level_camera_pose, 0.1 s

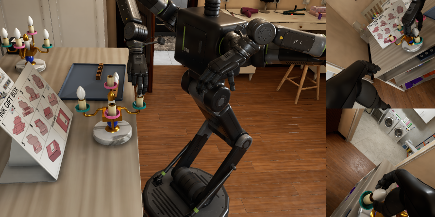R -59 582 1083, -4 100 -1, 19 0 -98, 25, tips 15 26 124, 24 65 125, 6 66 126, -10 43 56, -22 42 50. L 198 469 899, -1 100 0, 97 1 23, 96, tips 15 12 123, 21 -106 124, 4 -106 125, -13 -107 122, -28 -104 102. Base. Camera 1652, 3 52 85, 100 -5 0
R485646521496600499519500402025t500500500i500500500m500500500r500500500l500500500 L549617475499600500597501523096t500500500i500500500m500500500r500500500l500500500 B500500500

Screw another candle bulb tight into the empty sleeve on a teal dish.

R486646521496600500495500400010t501513497i499494499m501494498l501500500
